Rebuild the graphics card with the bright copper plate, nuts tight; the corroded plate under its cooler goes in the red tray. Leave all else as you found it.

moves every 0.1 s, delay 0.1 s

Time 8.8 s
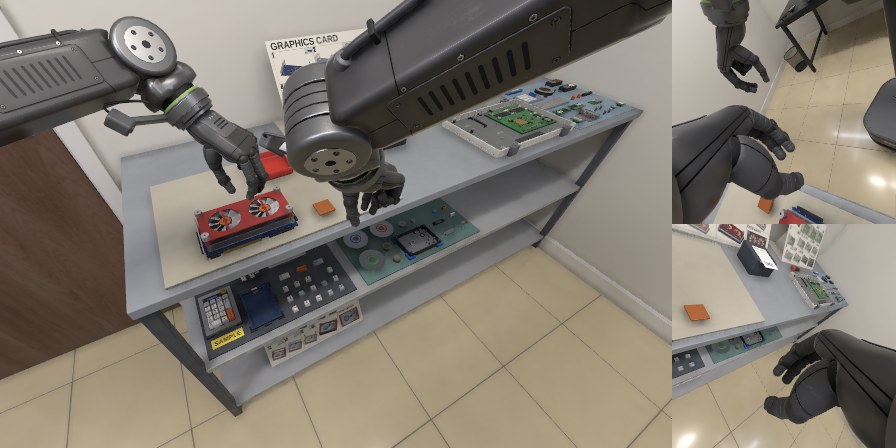C545 R509573324500600500559500581022t513522605i520557605m505557605r492534555l482533550e557492282 L462573338500600500403500524022t513478605i520443605m505443605r492466556l482467550e403533282

B525490530
B535487542
B543484550
B548482556
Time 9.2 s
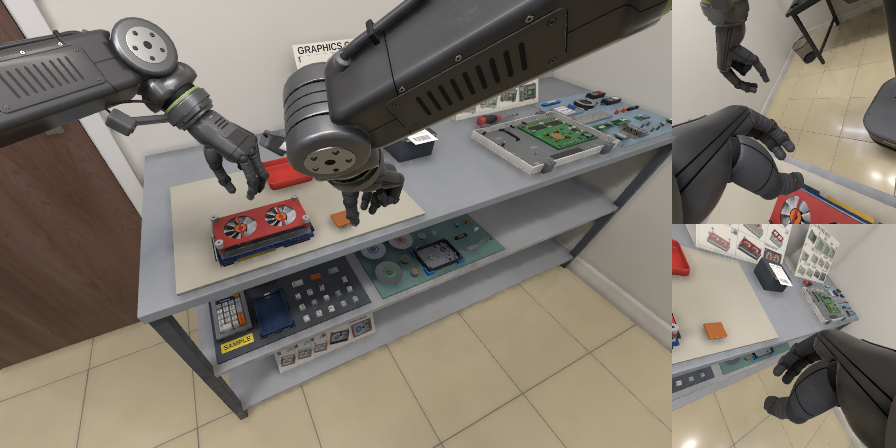C545 R509573325500600500559500581022t513522605i520557605m505557605r492534555l482533550e557492279 L462573338500600500403500524022t513478605i520443605m505443605r492466556l482467550e404533283

B550482558
B548483557
B544484552
B537486544
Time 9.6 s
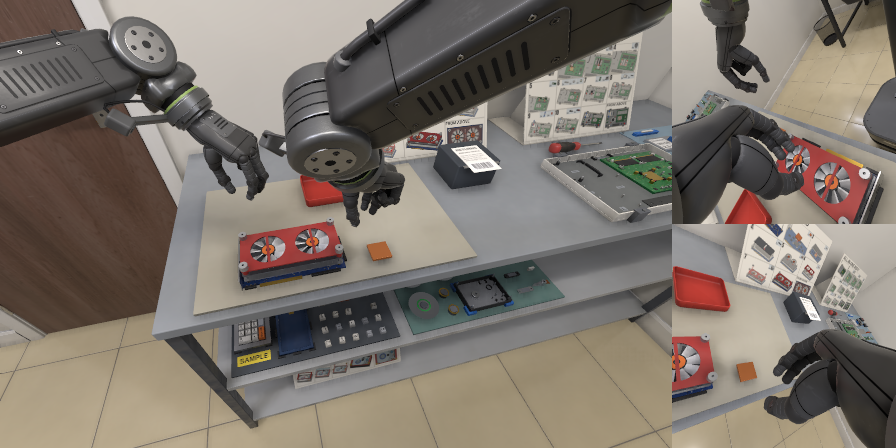C545 R509573324500600500559500581022t513522605i520557605m505557605r492534555l482533550e557492278 L462573338500600500403500524022t513478605i520443605m505443605r492466556l482467550e403533281

B528489533
B517493520
hold
hold
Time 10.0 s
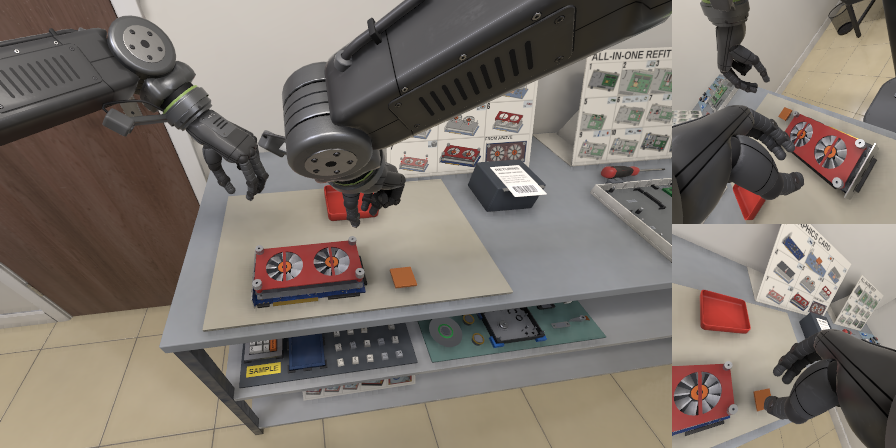C545 R509573324500600500559500581022t513522605i520557605m505557605r492534555l482533550e557492280 L462573337500600500403500524022t513478605i520443605m505443605r492466556l482467550e403533280

hold
hold
hold
hold
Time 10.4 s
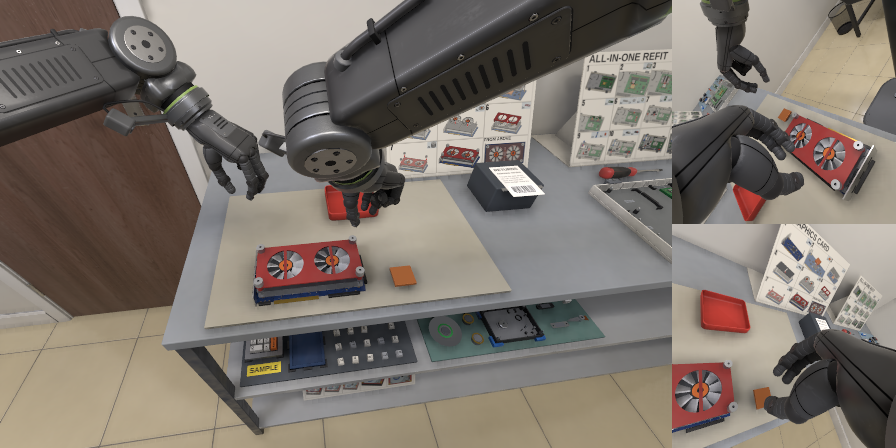C545 R509573325500600500559500581022t513522605i520557605m505557605r492534555l482533550e557492282 L462573338500600500403500524022t513478605i520443605m505443605r492466556l482467550e403533282

hold
hold
R501500498 L501500498
R501505499e499507502 L501505499e502506502
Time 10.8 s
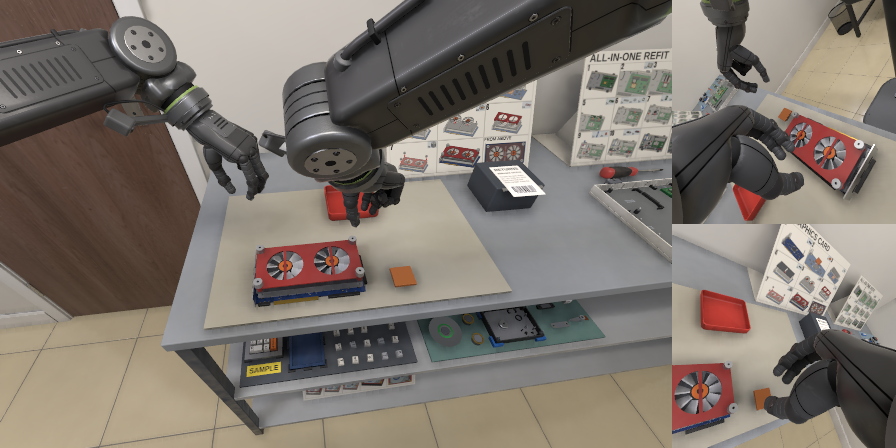C545 R509573324500600500559500581022t513522605i520557605m505557605r492534555l482533550e557492282 L462573338500600500403500524022t513478605i520443605m505443605r492466556l482467550e403533282

R501513500e499514502 L501513500e502514502
R500522500e499522502 L500522499e501522501
R500529499e498528503 L500529499e500529501
R500533499e498530503 L500532499e500531501
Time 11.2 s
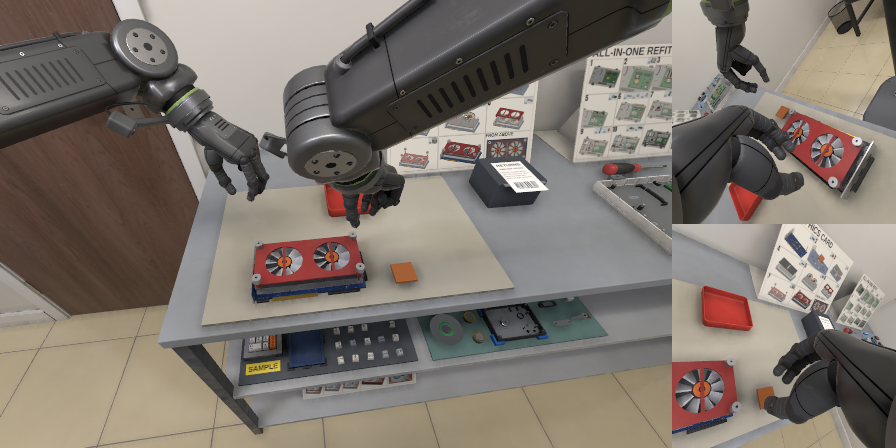C545 R509574325500600500559500581022t513522605i520557605m505557605r492534555l482533550e557491282 L462574338500600500403500524022t513478605i520443605m505443605r492466556l482467550e403532282

R501531499e499530502 L501531499e501531501
R501529499e499530502 L501529499e501530501
R501528499e500529501 L501528499e501529501
R501527499e500529501 L501527499e501529501
